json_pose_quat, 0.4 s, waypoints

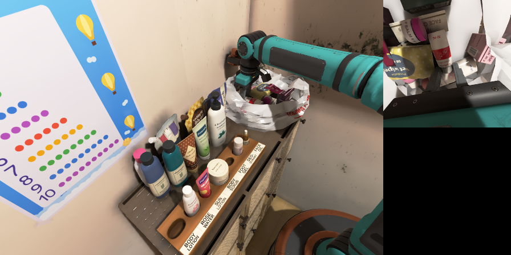R 636 -187 52, 5 5 -100, 2 100 5, 29. Camera 306 447 601, 52 -48 -71, -76 -64 -13
{"arm": {"position": [0.636, -0.187, 0.052], "rotation": [0.024, 0.010, 0.999, 0.026], "gripper": 0.029}}

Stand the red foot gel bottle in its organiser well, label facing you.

{"arm": {"rotation": [0.023, 0.010, 0.999, 0.022], "gripper": 0.000}}
